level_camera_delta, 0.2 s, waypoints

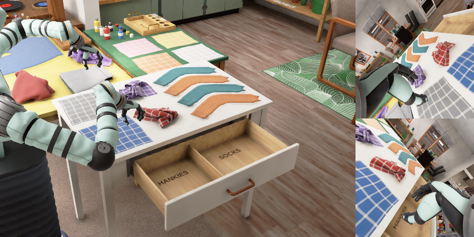R -163 860 1292, 8 100 5, 82 -9 56, 40, tips 13 13 104, 18 66 105, 4 65 105. L -365 757 1569, -1 100 0, -85 -1 -53, 43, tips 13 -12 105, 18 -67 106, 4 -68 105. Base. Camera 1853, 1 55 84, 100 -2 0

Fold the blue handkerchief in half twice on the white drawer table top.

R505510507499501502501t500500500i500500499m500500500 L526533489500500499494t500495499i500505500m500503500 B500500500
